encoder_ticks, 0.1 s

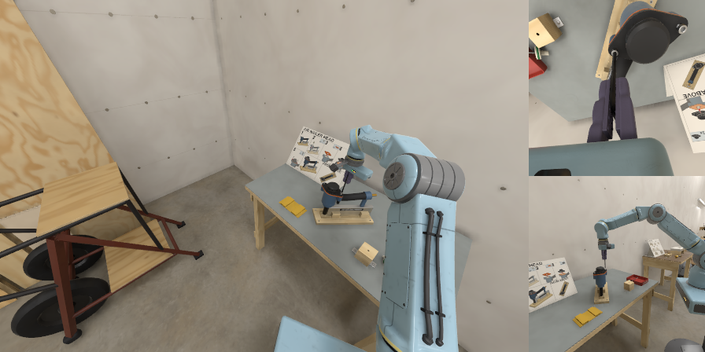R joints -2 45 11 64 -33 85 26, 686 81 1095, -1 0 -100, 61 79 -1, 4. Torso joints 584. Camera 21 214 1583, 73 27 -63, 34 -94 0
2026,2563,2173,2777,1673,3018,2339,4,584

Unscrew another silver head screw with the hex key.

1990,2558,2100,2780,1726,3013,2613,0,584
